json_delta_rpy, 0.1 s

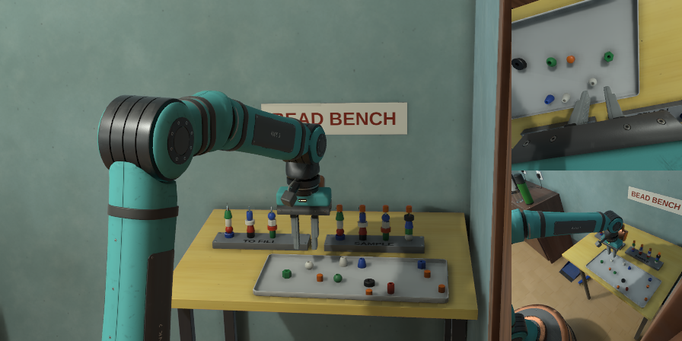R 605 -383 61, 2 0 -100, 31 95 0, 27. Camera -1025 -99 757, 95 -11 -30, -13 -99 -5

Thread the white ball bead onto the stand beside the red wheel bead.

{"arm": {"position": {"x": -0.8, "y": -0.2, "z": -2.5}}}
